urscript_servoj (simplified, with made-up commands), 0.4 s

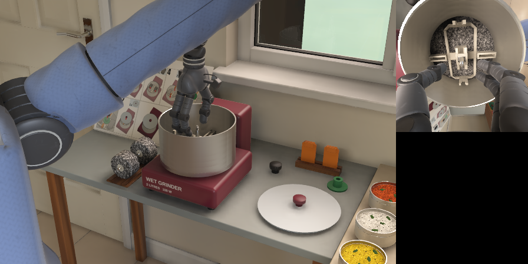R joints 18 122 -37 120 -60 18 -7, 419 -722 197, 3 1 -100, -46 89 0, 67, tips 0 -46 177, 15 44 178, -15 44 178. Torso joints 595. Base. Camera -814 -158 867, 81 -38 -46, -43 -90 -2
servoj([0.3168, 2.1279, -0.6371, 2.0971, -1.0450, 0.3181, -0.1290])
rq_move(142)
set_thumb([0.000, -0.046, 0.177])
set_index([0.015, 0.044, 0.178])
set_middle([-0.015, 0.044, 0.178])
set_torso([0.595])
set_base([0.000, 0.000, 0.0000])

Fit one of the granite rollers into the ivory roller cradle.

servoj([0.3779, 2.1234, -0.5649, 2.1206, -1.0664, 0.3162, 0.2063])
rq_move(92)
set_thumb([0.000, -0.061, 0.177])
set_index([0.015, 0.059, 0.178])
set_middle([-0.015, 0.059, 0.178])
set_base([0.000, 0.000, -0.0001])
